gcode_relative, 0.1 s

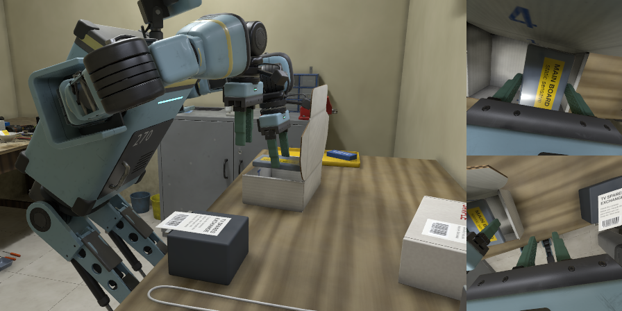R 438 -207 191, 0 -2 -100, -14 -99 2, 32. L 500 -41 109, 17 -3 -99, -15 -99 0, 85. Base. Camera 617 -1002 353, -24 94 -24, 97 25 0

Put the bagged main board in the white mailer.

T2 G91 G1 X2.1 Y0.5 Z-10.2 A0.0 B0.0 C0.0 S74.6
